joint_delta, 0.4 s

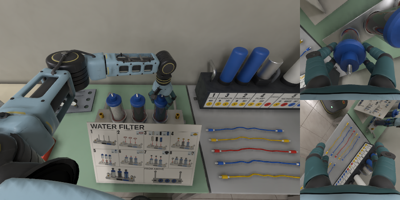R joints 36 106 -22 95 -47 96 115, 375 -436 1254, 12 47 -88, 34 81 48, 112, tips 19 -66 131, 19 66 131, -19 66 131, -19 -66 131. L joints 82 35 -94 82 84 -80 -48, 535 161 989, 1 -1 -100, 11 99 0, 55, tips 19 35 130, 19 -36 131, -19 -36 131, -19 35 131. Torso joints 812. Base. Head 25 50. Camera 124 31 1508, 58 27 -76, 42 -91 0

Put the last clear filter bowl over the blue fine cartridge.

Rt500500500i500500500m500500500r500500500 L499501500501499501500509t500506500i500494500m500494500r500506500 B500500500 E499500
